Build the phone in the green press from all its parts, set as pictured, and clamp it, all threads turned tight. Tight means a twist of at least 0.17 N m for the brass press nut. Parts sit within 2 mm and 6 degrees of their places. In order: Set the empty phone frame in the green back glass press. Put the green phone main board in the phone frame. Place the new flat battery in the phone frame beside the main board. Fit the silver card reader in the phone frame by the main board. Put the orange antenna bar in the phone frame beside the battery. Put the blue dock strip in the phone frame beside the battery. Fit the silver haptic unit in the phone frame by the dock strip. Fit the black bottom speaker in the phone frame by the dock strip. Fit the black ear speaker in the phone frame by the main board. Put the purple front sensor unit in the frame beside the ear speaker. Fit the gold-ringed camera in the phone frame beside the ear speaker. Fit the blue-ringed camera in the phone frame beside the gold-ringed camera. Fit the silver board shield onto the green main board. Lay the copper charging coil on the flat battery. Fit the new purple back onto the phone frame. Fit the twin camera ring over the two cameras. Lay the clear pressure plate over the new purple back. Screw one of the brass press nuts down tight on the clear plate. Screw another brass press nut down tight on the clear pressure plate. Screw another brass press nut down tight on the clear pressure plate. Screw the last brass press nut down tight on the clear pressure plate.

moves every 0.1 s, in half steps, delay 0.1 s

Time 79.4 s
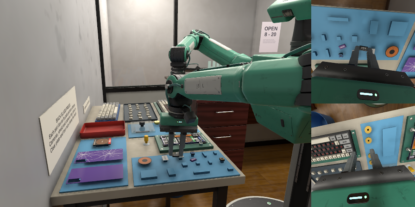C516 R525566497499600500516500401036e562495581 L514584402493600497401493488021e566513324

L485498566505408509500e458486559
L485498566507408511500e460486560
L485498566507410512500e463488562
L485498566509410512500e465490563
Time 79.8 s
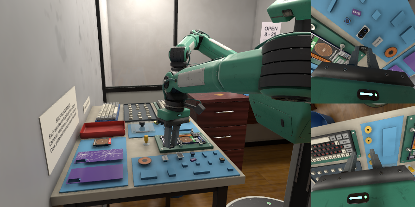C516 R525566497499600500516500401036e562495581 L510584416489599495430488429021e558509336

L486498564509410512500e469490562
L487498559509412512500e472490559
L490496548509420512500e478492549
L493498535509434510500e485494537
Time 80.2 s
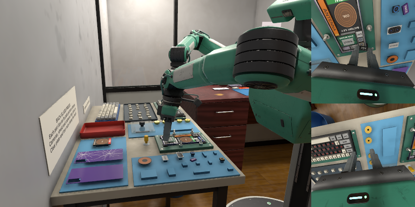C516 R525566497499600500516500401036e562495581 L507584430484599493488491401021e551507350

L495504520508458506500
L499510511505478503500
L501512502502490501500
L502510499
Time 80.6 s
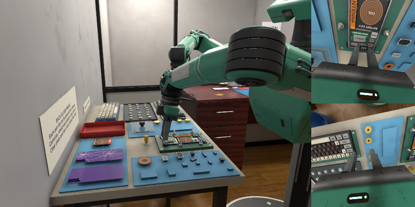C516 R525566497499600500516500401036e562495581 L506585434483598492515495401021e549506355

hold
hold
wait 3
L503500497
hold
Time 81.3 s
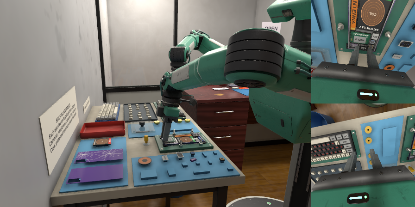C516 R525566497499600500516500401036e562495581 L506586434483598492516495401021e549507355

L501498498
hold
hold
L502500499
L502504499
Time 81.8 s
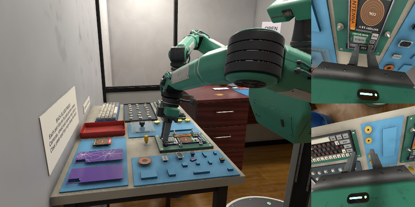C516 R525566497499600500516500401036e562495581 L506586434483598492516495401021e549507355

hold
L504502499
L504502501
L505500503
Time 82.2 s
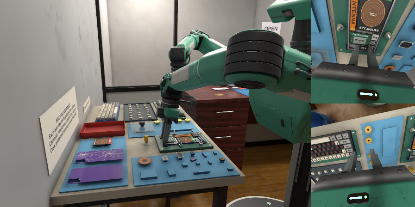C516 R525566497499600500516500401036e562495581 L506587434483598492516495401021e549507355

hold
L504498499500500500504
hold
hold
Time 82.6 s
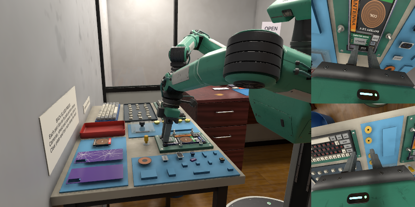C516 R525566497499600500516500401036e562495581 L507587434483598492516495401025e549507356

L502492499
L502486499
L502488499
hold
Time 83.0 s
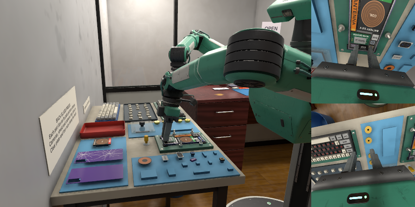C516 R525566497499600500516500401036e562495581 L507586435483598492516495401025e549507356

hold
L502488499
L503476497500502500500
L510470489499514498500
L519472476498528494500
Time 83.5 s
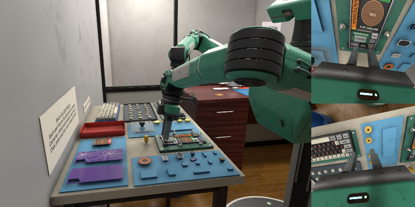C516 R525566497499600500516500401036e562495581 L507583434483598492515495401025e549506355

L534482456495546491500e523496453
L546494438496562486500e532504434
L554498430498570484500e540510423
L555500427498570486500
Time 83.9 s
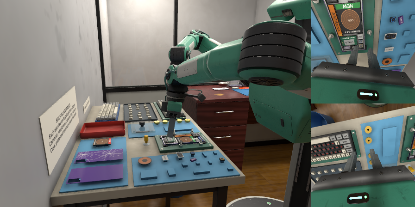C516 R525566497499600500516500401036e562495581 L513580426487599495484493402025e554505345

L555498427499570488500
L556500429501570487500
L549502437501566487500
L540506448501558489500
